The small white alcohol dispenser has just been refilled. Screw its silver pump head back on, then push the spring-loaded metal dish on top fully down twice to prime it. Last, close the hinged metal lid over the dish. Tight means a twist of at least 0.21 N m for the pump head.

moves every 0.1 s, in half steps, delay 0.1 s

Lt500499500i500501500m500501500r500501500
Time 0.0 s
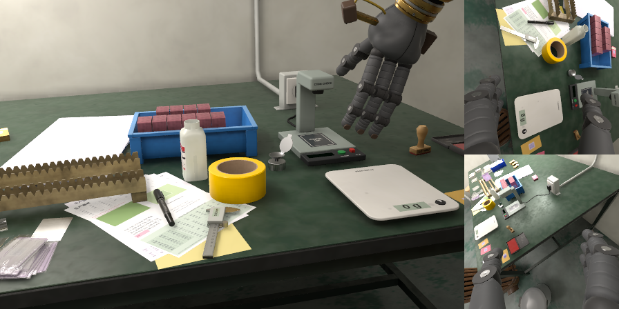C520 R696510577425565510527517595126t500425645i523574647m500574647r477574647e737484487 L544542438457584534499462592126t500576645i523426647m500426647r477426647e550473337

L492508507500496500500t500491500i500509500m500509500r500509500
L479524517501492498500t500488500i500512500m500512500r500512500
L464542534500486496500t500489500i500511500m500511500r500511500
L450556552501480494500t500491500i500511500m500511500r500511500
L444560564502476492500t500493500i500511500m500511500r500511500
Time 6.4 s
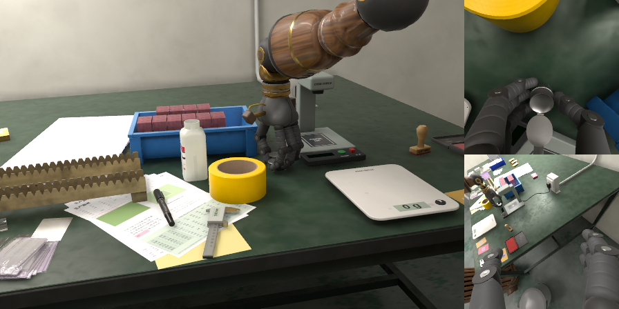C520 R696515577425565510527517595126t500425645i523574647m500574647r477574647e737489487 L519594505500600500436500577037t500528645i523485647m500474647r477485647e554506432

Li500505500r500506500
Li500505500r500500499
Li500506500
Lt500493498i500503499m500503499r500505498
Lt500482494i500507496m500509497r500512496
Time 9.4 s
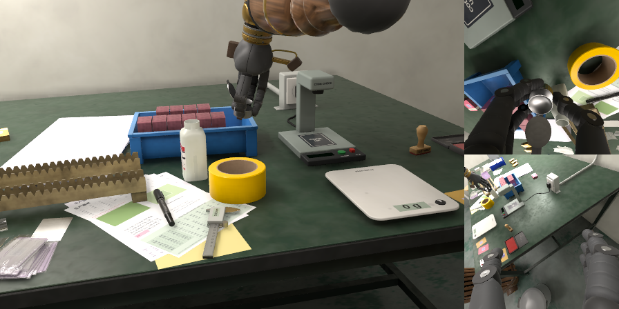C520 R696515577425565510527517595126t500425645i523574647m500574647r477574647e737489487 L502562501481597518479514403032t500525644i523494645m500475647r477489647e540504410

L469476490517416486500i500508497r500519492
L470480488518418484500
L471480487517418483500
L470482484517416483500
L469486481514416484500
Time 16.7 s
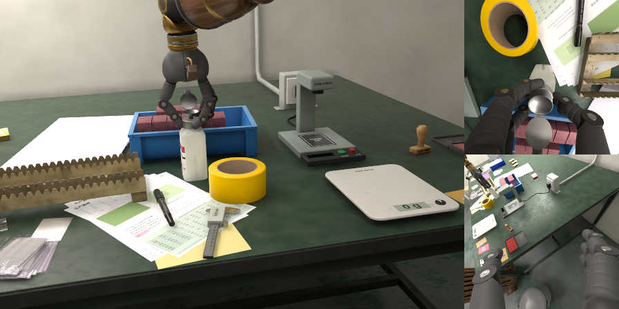C520 R696514577425565510527517595126t500425645i523574647m500574647r477574647e737489486 L474566496504600505400504491032t500524644i523495645m500475646r477489646e528487432

L500520500498600499500
L501518498499590502500
L503514497499556502500
L503508497
L502506496498506499500
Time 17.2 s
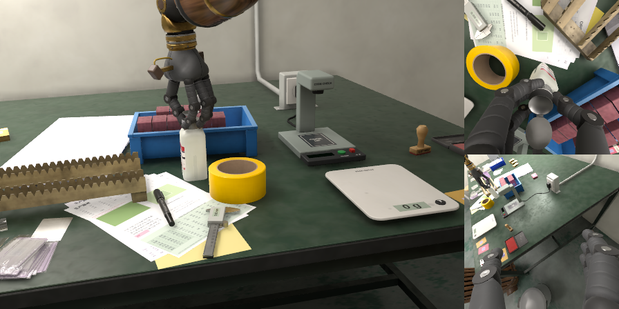C520 R696515577425565510527517595126t500425645i523574647m500574647r477574647e737489486 L474566496505600501422503562032t500524644i523494645m500475646r477489646e528485436

L502504496
L502502496
hold
hold
hold
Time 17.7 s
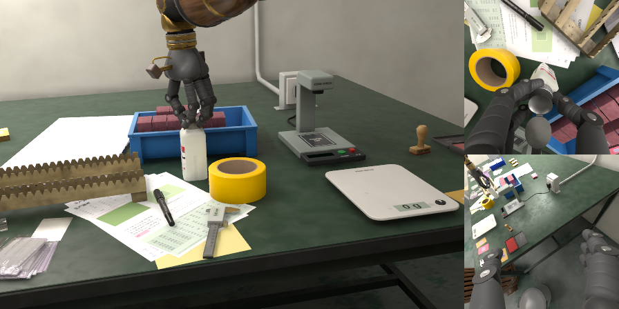C520 R696515577425565510527517595126t500425645i523574647m500574647r477574647e737489487 L475566495505600500425504566032t500524644i523494645m500475646r477489647e528485435

Lt500512500i500491500m500487500r500491499
Lt500522500m500486501r500492499
Lt500524500i500493499m500485501
Lt500521499i500491500m500488500r500490500
Lt500504499i500489501m500497499r500487501
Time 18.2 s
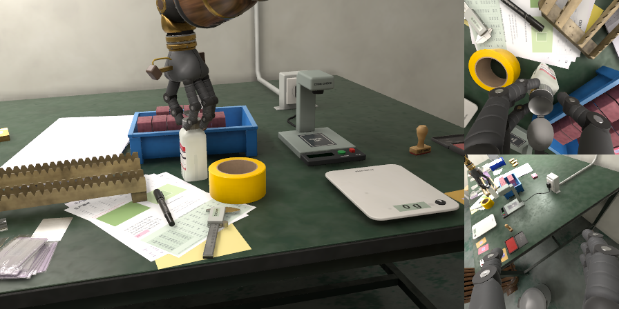C520 R696515577425565510527517595126t500425645i523574647m500574647r477574647e737489487 L475567495505600500425504566058t500539644i523488644m500463647r477482646e528486435

Lt500496500i500487502m500501499r500486501
Lt500493501i500485502r500486501
L500500500i500485501m500501500r500489500
Lt500498501i500486501
hold
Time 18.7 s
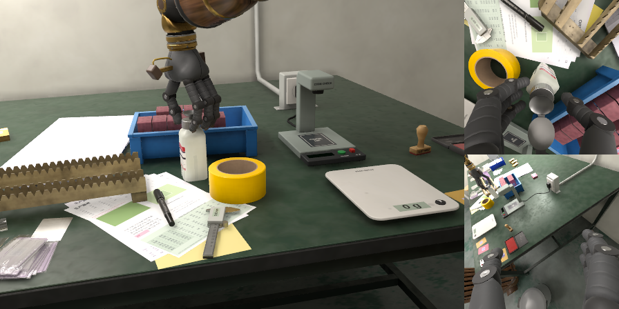C520 R696515577425565510527517595126t500425645i523574647m500574647r477574647e737489487 L475567495505600500425504566064t500542644i523472646m500461646r477466647e528486435

hold
hold
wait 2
L500496500
L497490501500498500500
L498474499500488504500
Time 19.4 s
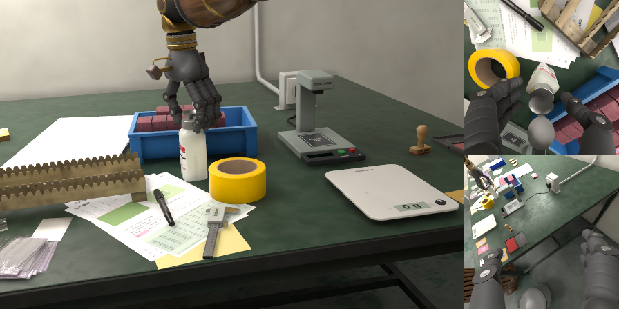C520 R696515577425565510527517595126t500425645i523574647m500574647r477574647e737489487 L475566495505600500425504566063t500541645i523461647m500461646r477461647e528486435

L503458499499480511500
L503446497500486509500
L501438498501494503500
L501442498500488500500
L501452498498472499500
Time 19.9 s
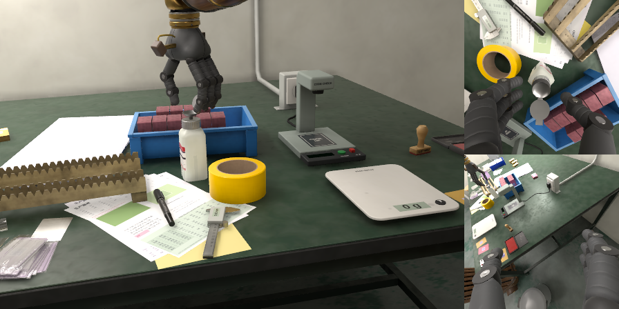C520 R696514577425565510527517595126t500425645i523574647m500574647r477574647e737489487 L475555495500600501418499558063t500541645i523461647m500461646r477461647e526488427

L500466500499444497500
L500480500501418498500
L500492500500404500500
L501498498500400500500
L500498500500400500500
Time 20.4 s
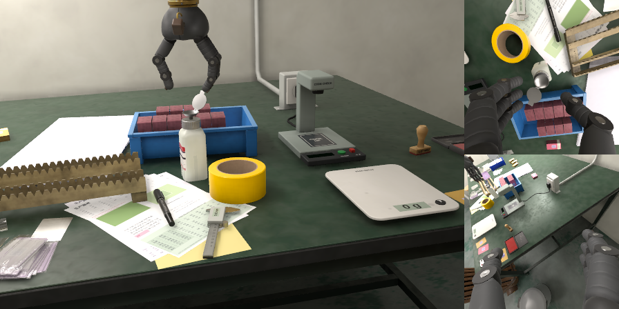C520 R696515577425565510527517595126t500425645i523574647m500574647r477574647e737489487 L475547495500600500400500503063t500541645i523461647m500461646r477461647e524486425

L498500499500400500500
L500500500500400500500
L501500498500400500500
L501498498500400500500
L501498498500400500500
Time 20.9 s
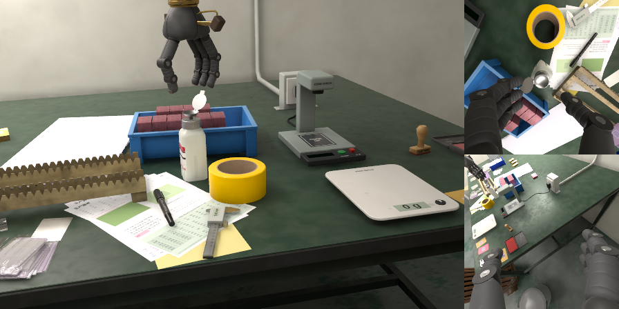C520 R696515577425565510527517595126t500425645i523574647m500574647r477574647e737489487 L475547495500600500432500426063t500541645i523461647m500461646r477461647e524486425

L500500500500398500500
L500500500500398500500
L500500500500400500500
L500502500502400501500
L500506500502402501500
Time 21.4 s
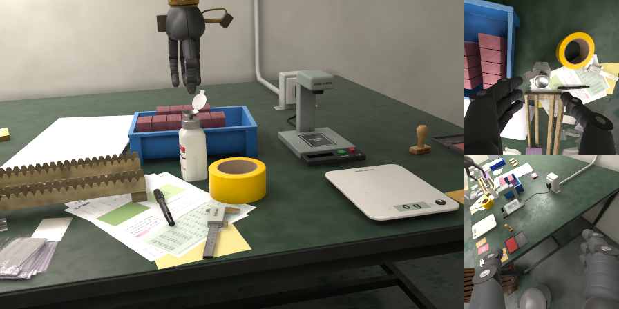C520 R696515577425565510527517595126t500425645i523574647m500574647r477574647e737489487 L475547495500600500530500405063t500541645i523461647m500461646r477461647e524486426

L499516497500422500500
L501526498500446500500
L500538500500470500500
L500548500500488500500
L501550503502498501500
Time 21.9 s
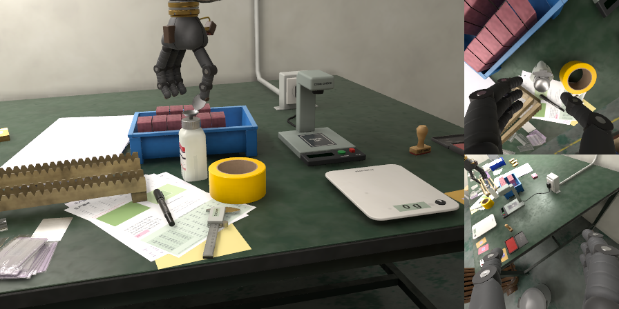C520 R696515577425565510527517595126t500425645i523574647m500574647r477574647e737489487 L475553495500600500581500441063t500541645i523461647m500461646r477461647e526487427

L502546501503500503500
L502534501
L500522500
L500510500
L500506500
